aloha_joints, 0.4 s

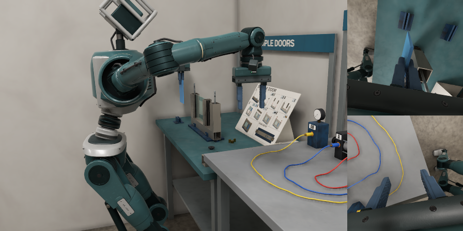R joints 125 64 -114 89 -75 98 -67, 459 -401 332, 0 0 -100, -100 0 0, 59. L joints 116 89 -103 64 -95 102 -104, 334 680 274, 0 0 -100, 98 18 0, 4. Torso joints 397. Base. Camera 152 -1419 546, 6 97 -22, 100 -7 -4
[2.026, 1.548, -1.793, 1.125, -1.663, 1.784, -1.824, 0.04, 2.180, 1.115, -1.990, 1.557, -1.315, 1.713, -1.161, 0.53, 0.397, 0.000, 0.000, 0.000]

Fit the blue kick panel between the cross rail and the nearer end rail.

[2.079, 1.477, -1.686, 1.287, -1.633, 1.961, -1.595, 0.00, 2.180, 1.115, -1.990, 1.558, -1.315, 1.713, -1.161, 0.54, 0.398, 0.000, 0.000, 0.000]
